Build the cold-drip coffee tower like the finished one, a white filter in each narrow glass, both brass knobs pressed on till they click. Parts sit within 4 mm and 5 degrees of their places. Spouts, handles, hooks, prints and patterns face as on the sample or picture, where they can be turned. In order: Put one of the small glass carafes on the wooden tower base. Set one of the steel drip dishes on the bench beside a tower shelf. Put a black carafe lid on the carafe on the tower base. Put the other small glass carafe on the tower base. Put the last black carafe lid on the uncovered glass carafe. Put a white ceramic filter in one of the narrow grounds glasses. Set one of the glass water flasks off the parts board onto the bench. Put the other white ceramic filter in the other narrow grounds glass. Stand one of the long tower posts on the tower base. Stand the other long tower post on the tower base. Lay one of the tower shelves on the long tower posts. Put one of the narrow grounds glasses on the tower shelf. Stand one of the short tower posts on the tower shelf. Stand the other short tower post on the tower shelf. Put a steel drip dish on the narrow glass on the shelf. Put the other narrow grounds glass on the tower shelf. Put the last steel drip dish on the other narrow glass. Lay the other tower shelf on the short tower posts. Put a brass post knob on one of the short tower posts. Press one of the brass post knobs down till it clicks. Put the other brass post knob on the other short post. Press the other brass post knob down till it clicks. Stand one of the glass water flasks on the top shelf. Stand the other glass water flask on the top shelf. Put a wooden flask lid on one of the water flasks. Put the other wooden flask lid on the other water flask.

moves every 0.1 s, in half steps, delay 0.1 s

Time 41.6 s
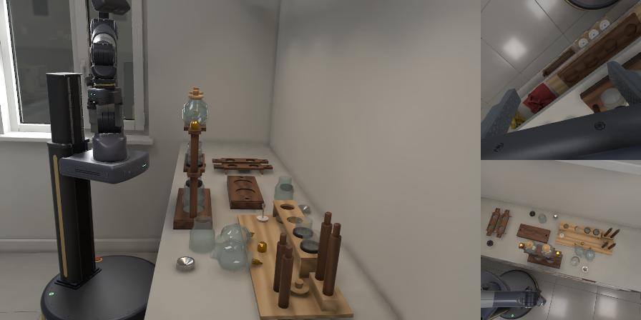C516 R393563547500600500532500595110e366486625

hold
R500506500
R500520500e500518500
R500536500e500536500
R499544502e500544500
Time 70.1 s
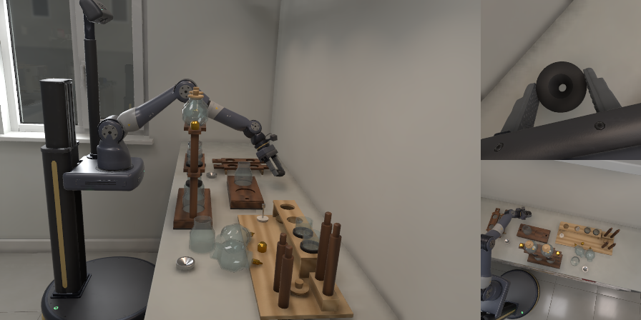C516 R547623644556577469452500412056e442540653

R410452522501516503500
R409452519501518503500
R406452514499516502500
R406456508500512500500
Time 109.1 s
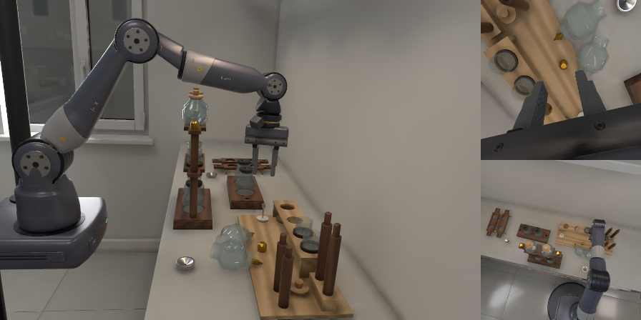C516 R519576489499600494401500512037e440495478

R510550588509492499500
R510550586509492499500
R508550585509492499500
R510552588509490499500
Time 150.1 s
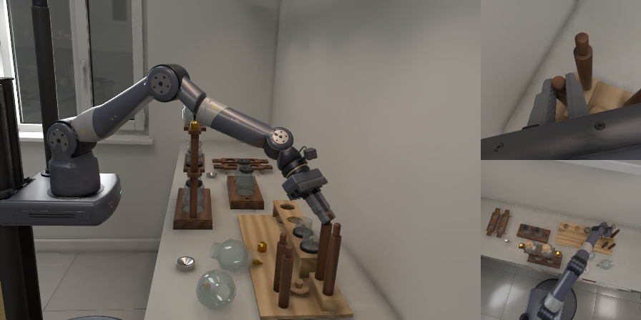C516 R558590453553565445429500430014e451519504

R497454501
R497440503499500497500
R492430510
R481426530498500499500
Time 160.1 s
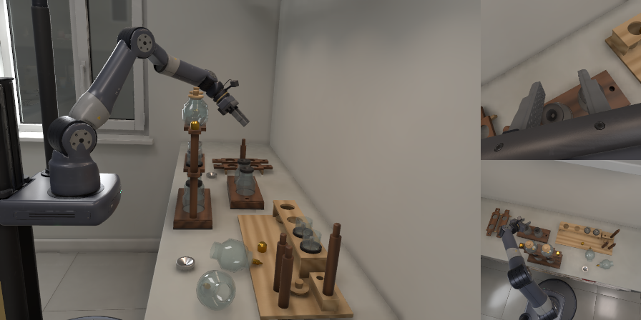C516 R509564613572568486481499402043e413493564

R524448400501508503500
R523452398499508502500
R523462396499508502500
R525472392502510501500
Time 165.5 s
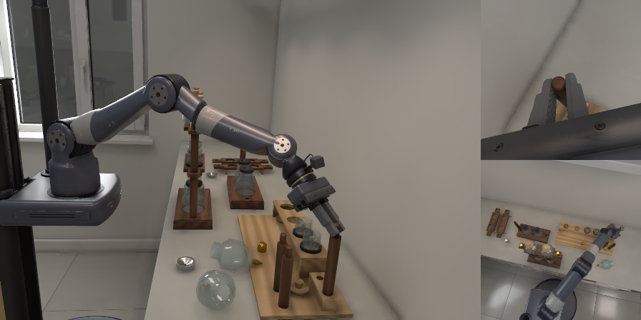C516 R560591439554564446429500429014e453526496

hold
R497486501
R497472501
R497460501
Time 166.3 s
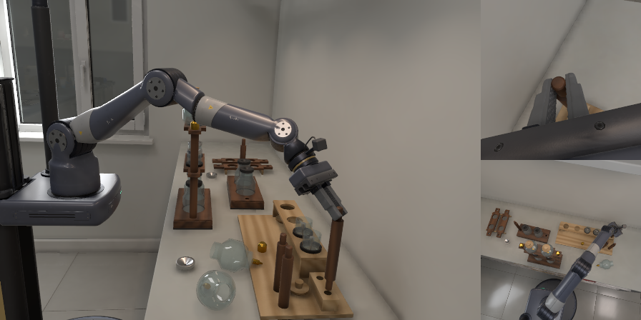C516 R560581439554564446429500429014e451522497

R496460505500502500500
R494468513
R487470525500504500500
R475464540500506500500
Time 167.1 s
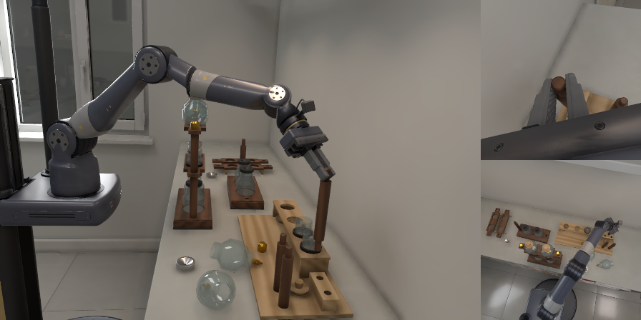C516 R553561453550564442424500435014e444508505

R462438572499510502500
R464440566499510502500
R468450557500510500500
R475464540
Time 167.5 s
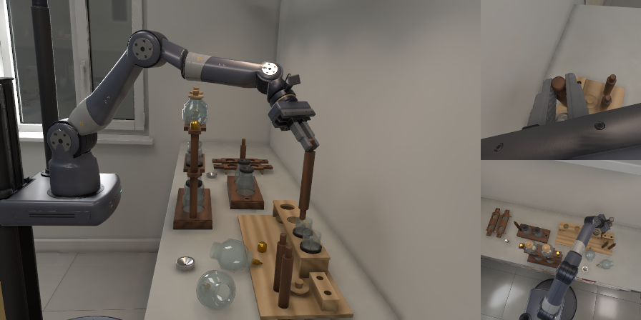C516 R545548468545564438419499441014e437499514

R485476526502504501500
R492488512
hold
hold
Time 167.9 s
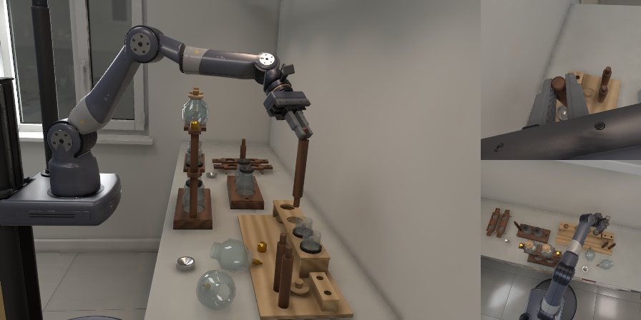C516 R542544473543565437418500443014e434496518

hold
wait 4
R497498497 B500503500
B500511500
R497498501 B500524500
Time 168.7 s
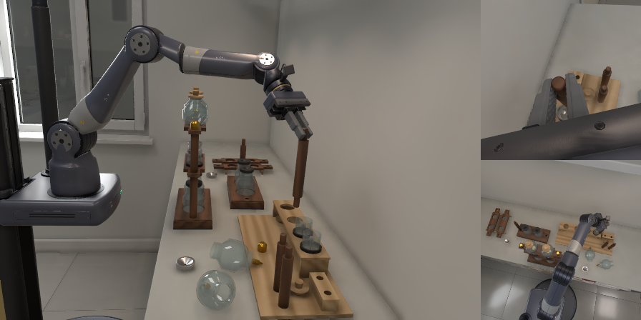C516 R542545473543565437418500443014e434496518

B500536501
B500546501
B500554501
B499559501
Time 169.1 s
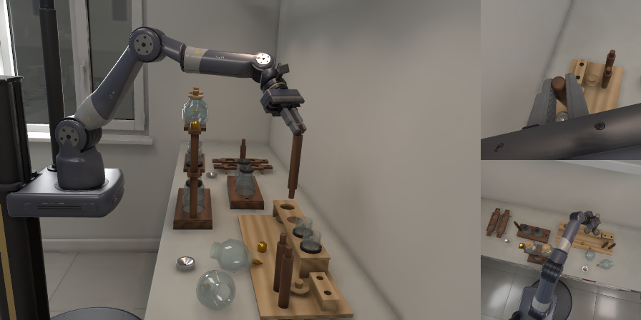C516 R540545491543565437418500443014e432496532

B499562501
B500563501
B500563501
B500558502
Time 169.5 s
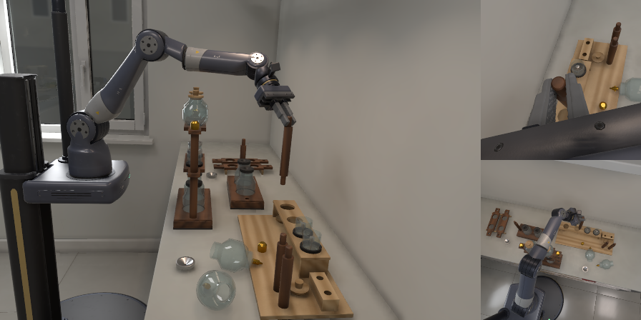C516 R537544519543565437418500443014e429496559

B500550501
B500540501
B500530501
B500518501
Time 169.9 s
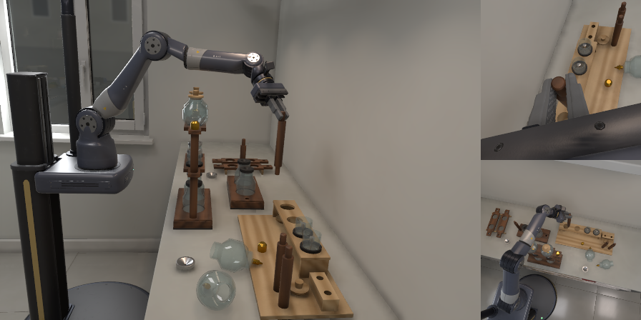C516 R535544538544565437418500443014e427496582

hold
hold
hold
hold
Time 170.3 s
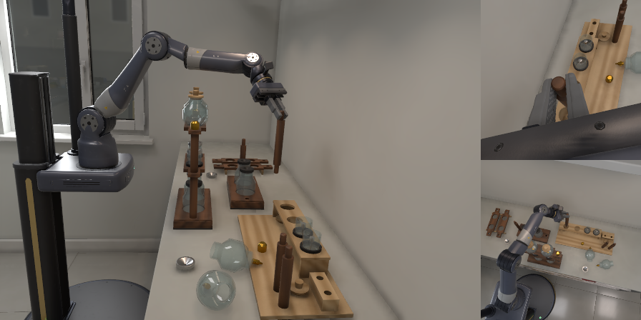C516 R535545542544565437418500443014e426496586

hold
hold
hold
R492504512500504500500
R485512526500506500500
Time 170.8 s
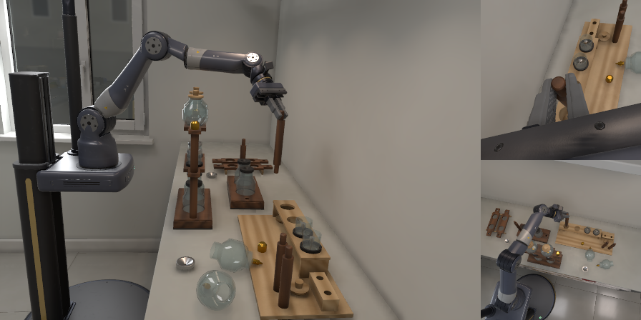C516 R535545543544565437418500442014e426496586

R475524548500510500500
R467536565500514500500
R462544578498512499500
R460550579498510499500
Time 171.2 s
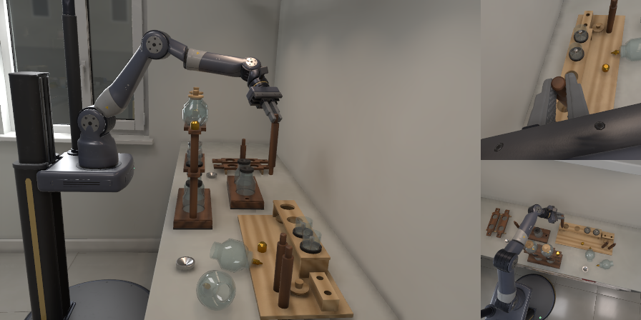C516 R530550553539565434414500449014e425495591

R457560574498508499500
R458570566500508500500
R460572554502508501500
R465568541502506501500
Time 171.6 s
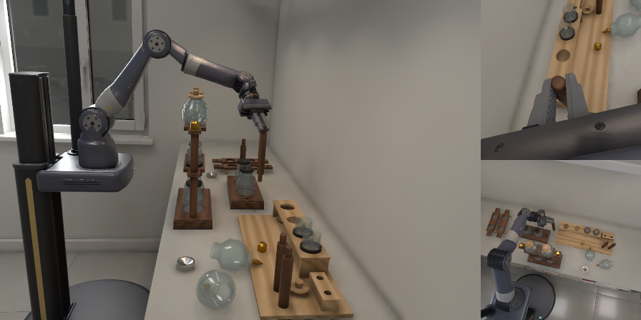C516 R522563569535563431411500454014e424495599

R474552527502504501500
R482536515502504501500
R490516505
hold
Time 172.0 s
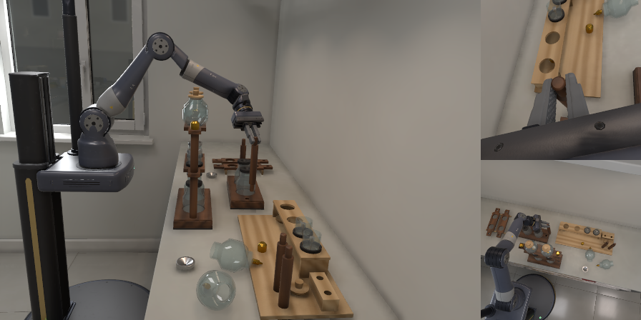C516 R517575575532564430409500458014e426496602

hold
R498498499
R497500501
R495506509
R491514520
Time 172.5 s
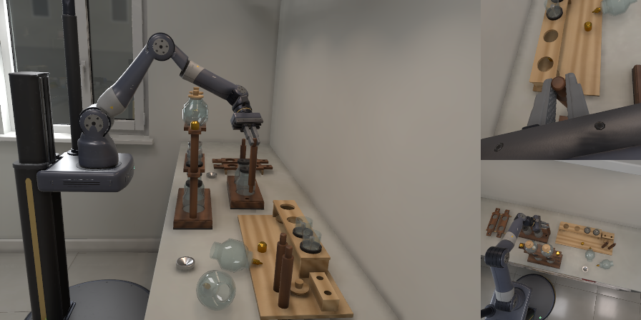C516 R516576576532564430409500458014e426496602

R486524533
R486530540
R488532528
R494528513
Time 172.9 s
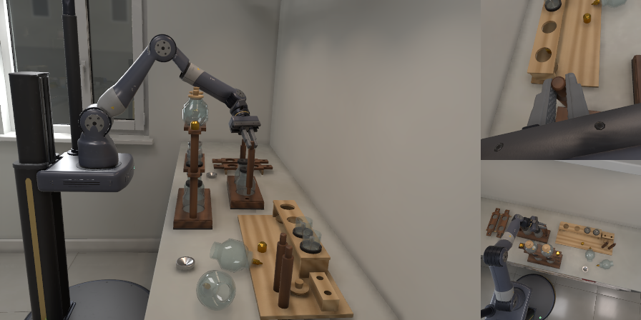C516 R514581582532564430409500458014e427498606

R497520503
R498516499
R498520499
R497526497
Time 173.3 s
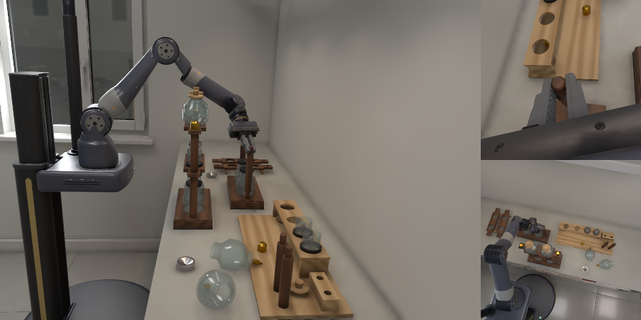C516 R514586584532564430409500458014e428500607

R496536499
R499540497
R499536497
R499530497
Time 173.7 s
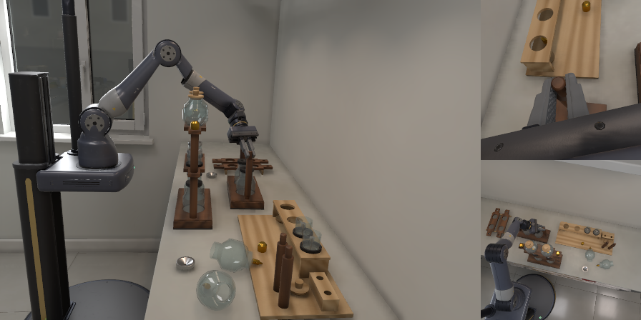C516 R513591584532563430409500458014e431502608

R499528497
R499528497
R499530497
hold
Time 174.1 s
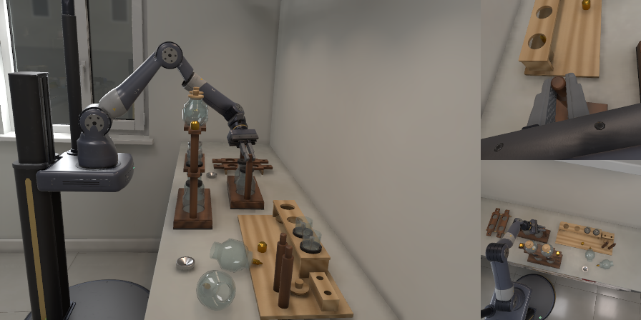C516 R514593584533563429409500458015e432504609

hold
R499520497
R499514497
R499506497
R498500499
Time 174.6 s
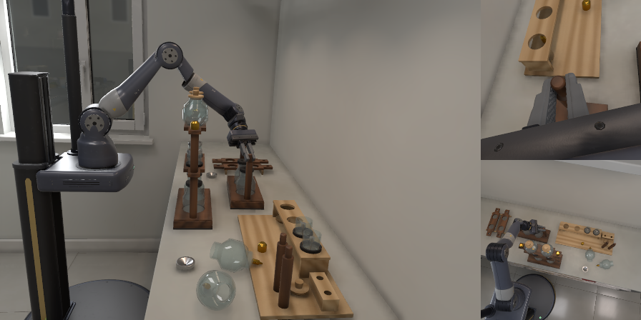C516 R514594584533562429409500458014e432504609

hold
R498500499502500501510
R498500499502500501505
hold
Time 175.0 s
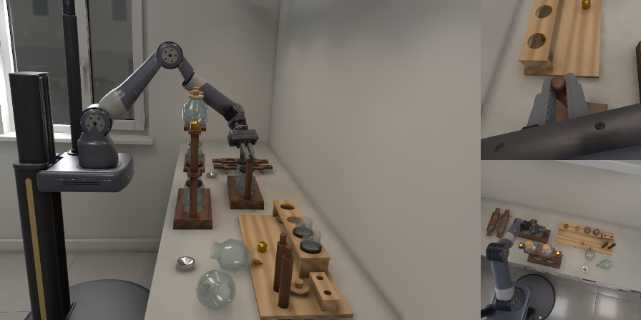C516 R514594584532563429409500458019e432503608

hold
R498498499502500501516
R498496499
R498490499
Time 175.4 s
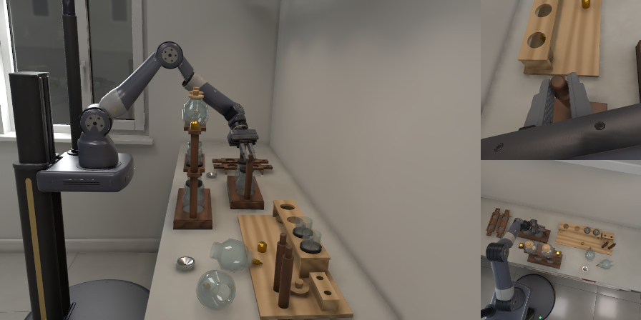C516 R514594584532564430409500458023e432503608

R493482508
R486476523
R478472539500498500500
R472472552502496501500
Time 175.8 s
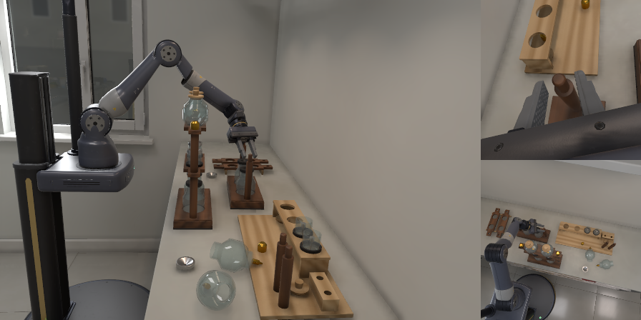C516 R512590587532564430409500458035e430501609

R459492564506492502500
R449514573509488505540
R446528583511484506540
R446534587511480506540
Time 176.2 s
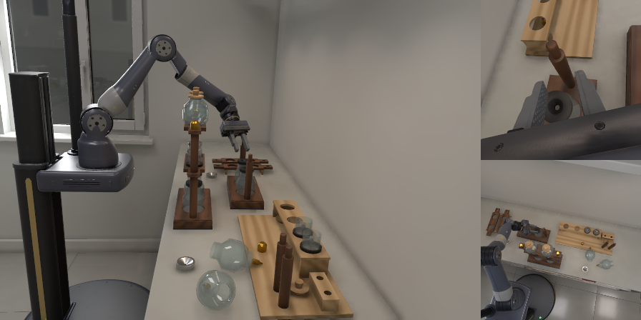C516 R504589601535567435412500453041e423497614

R450538595511478506537
R457538599509474505500
R465536600506472506500
R473536603504472506500
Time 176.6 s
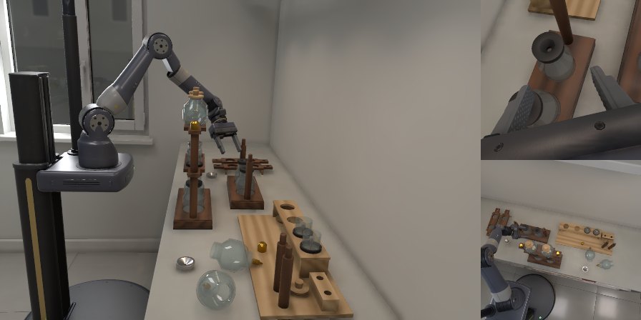C516 R494597621542573446421500438077e417496621

R480536607505468504500
R488534608504466501500
R495532606502466501500
R501534608500464500500
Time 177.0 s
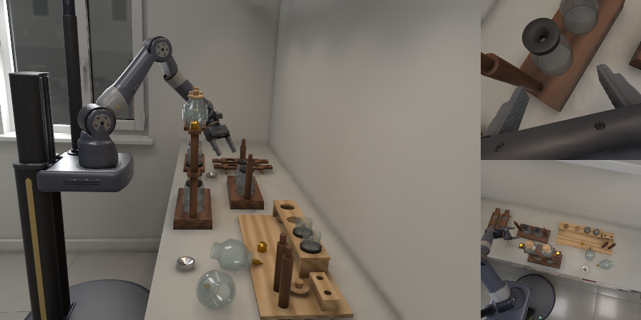C516 R489605645551575459438500422087e415499631

R502532609502464501500
R504530609502464501500
R508530611500464500500
R511532610500464500500
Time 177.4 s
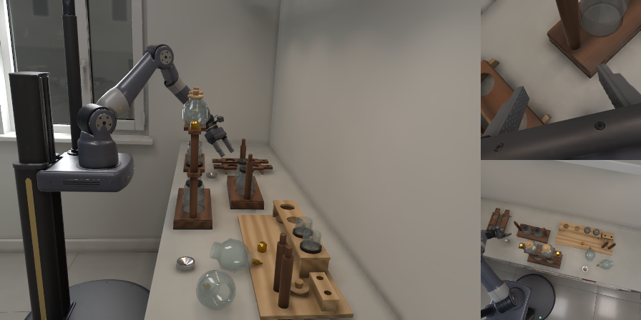C516 R490612669560576474461499408087e415507642

R515530609502466501500
R518528608502468501500
R520528607502466501500
R523528605502466501500
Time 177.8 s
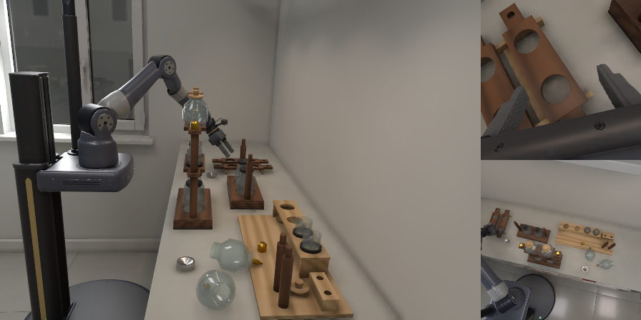C516 R493619694564576490485499401087e416518651

R523524599502470501500
R523522593502474501500
R518514565502480501500
R512508540502488501500
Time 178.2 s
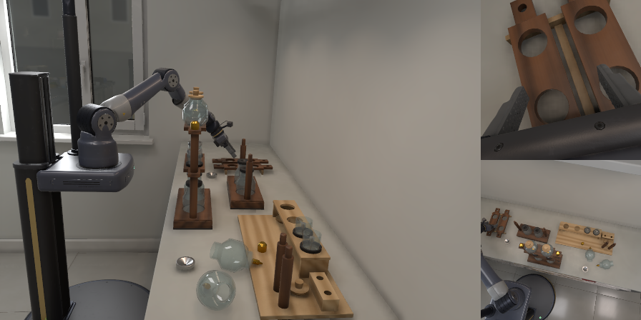C516 R498625716564577505508499400087e419532658

R506502519503494499500
hold
hold
R499496497500500500500
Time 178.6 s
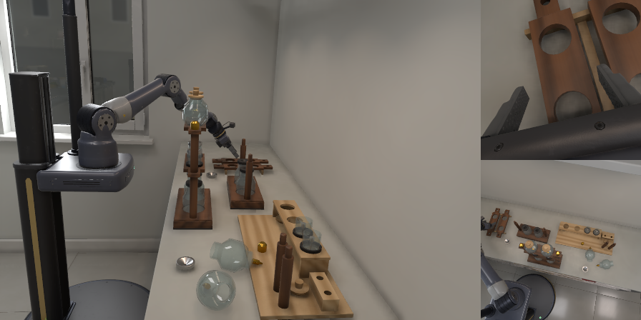C516 R500627722564576509514500401087e419536660

hold
R503504497
R508516494
R517528495
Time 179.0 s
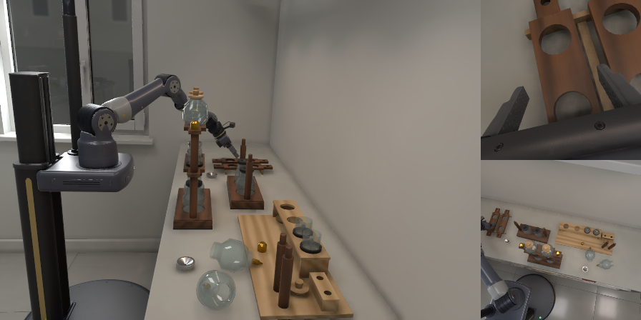C516 R500627722564577509514500401087e420537660

R524536498
R525532500
R519522500500498500500
R510512501500498500477
